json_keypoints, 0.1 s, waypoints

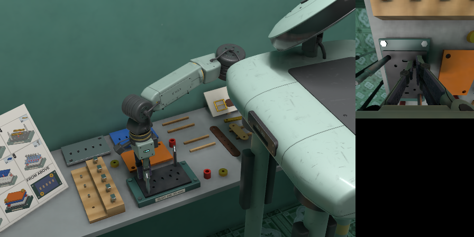R 439 353 830, -2 0 -100, 99 13 -2, 5. Base. Camera -632 519 1774, 80 -21 -57, -29 -96 -5
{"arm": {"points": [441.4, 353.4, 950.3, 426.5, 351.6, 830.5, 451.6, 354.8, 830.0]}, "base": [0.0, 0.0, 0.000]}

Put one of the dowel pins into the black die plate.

{"arm": {"points": [441.6, 353.3, 942.3, 429.1, 351.9, 822.6, 449.0, 354.5, 822.1]}, "base": [-0.5, -0.8, 0.001]}
